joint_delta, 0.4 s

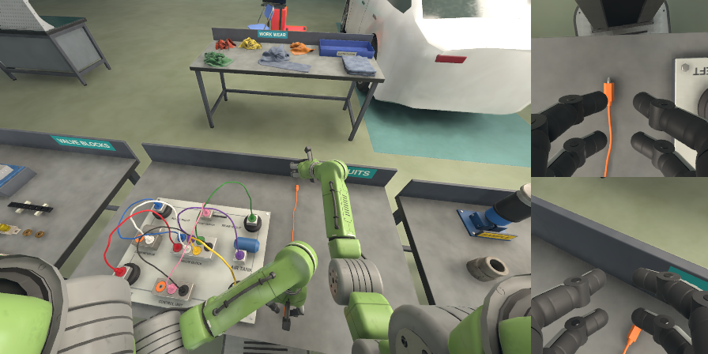R joints 0 -9 59 52 40 -68 80, 685 -120 181, 68 31 -66, 42 -91 0, 20, tips 19 -18 147, 18 18 147, -18 18 147, -18 -18 147. L joints -61 -49 81 74 71 -149 25, 176 -51 135, -20 3 -98, 17 99 0, 19, tips 18 18 147, 18 -17 146, -18 -18 147, -18 18 147. Torso joints 759. Base. Camera 108 2 820, 63 2 -78, 3 -100 0

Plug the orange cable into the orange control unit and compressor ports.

R498495329501487834332500t500501500i500499499m500500500r500499500 L501502497500498501498499t500500499i500500500m500500500r500500500 B500500500
